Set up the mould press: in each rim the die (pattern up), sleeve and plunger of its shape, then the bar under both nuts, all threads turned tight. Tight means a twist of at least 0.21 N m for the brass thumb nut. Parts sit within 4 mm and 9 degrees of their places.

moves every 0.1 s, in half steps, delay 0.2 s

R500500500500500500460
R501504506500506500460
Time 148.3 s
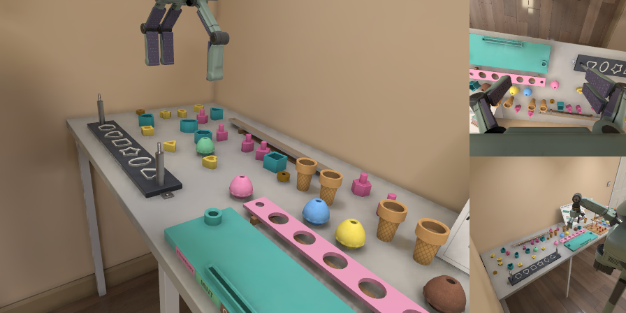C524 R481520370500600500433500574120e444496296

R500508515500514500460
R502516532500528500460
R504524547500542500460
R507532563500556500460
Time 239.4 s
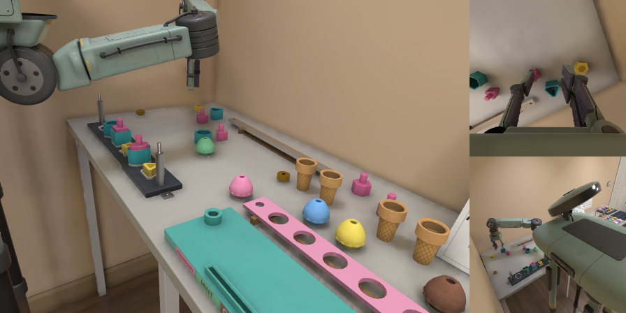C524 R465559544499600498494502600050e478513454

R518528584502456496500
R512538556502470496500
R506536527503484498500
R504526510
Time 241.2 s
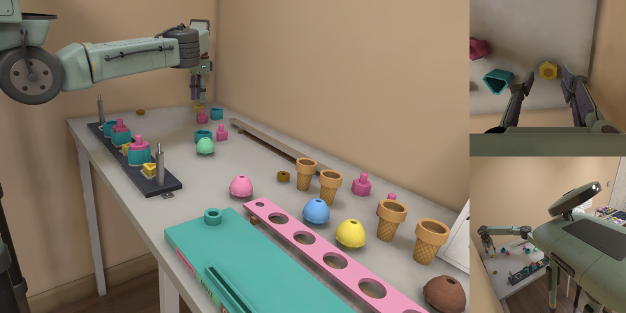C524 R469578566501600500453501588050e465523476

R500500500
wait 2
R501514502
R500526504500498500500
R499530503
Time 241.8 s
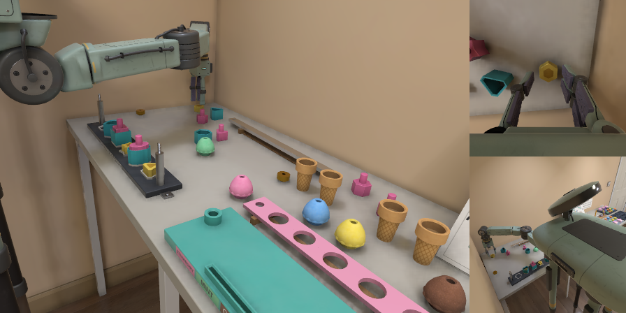C524 R469579566500600500453501589050e465524476

R500522500
R502512499
R500506500
hold
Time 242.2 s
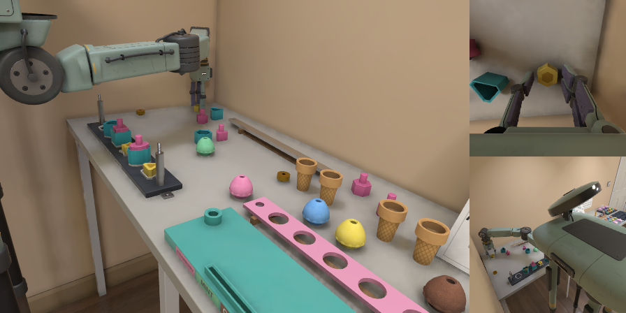C524 R469584566500600500453501588050e465526476

R500502500500500500460
R500500500500500500460
R500502500500500500460
R500500500500500500460
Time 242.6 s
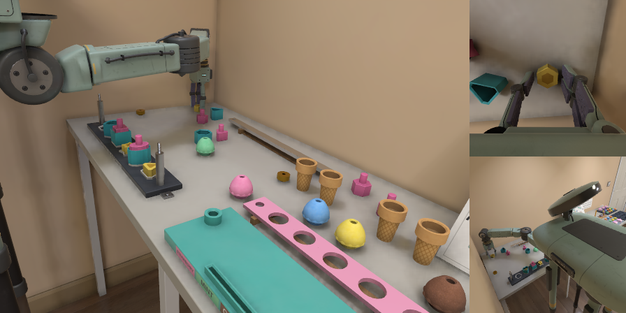C524 R469585566500600500453501588050e465527476

R500500500500500500460
hold
hold
hold
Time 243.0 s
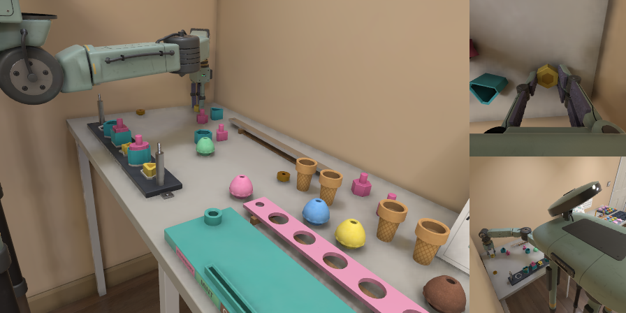C524 R469585566500600500453500588036e465527476

hold
hold
R500486500
R499468498
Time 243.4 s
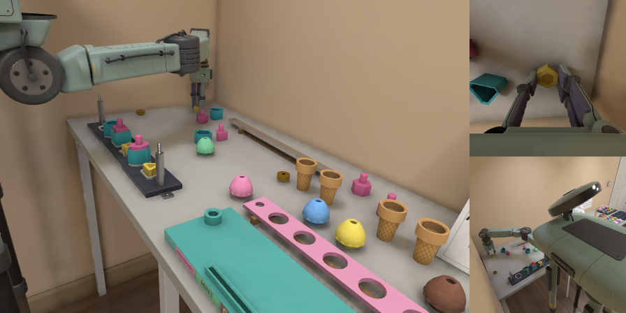C524 R469585566500600500453500588035e465527476

R492446491500506500500
R481430477498514501500
R458426453498528501500
R439432430500540500500
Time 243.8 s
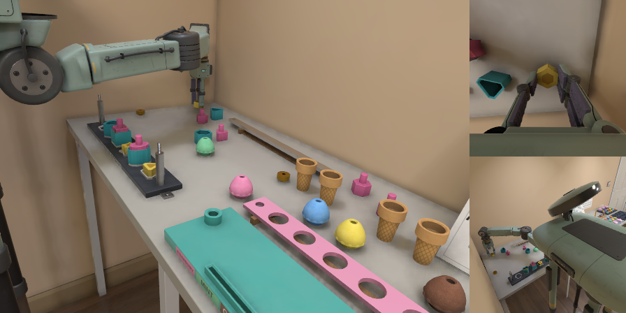C524 R468579566501600500454500589035e466524476

R424450414500548500500
R418468405499554503500
R414482403498556504500
R413490401498558504500
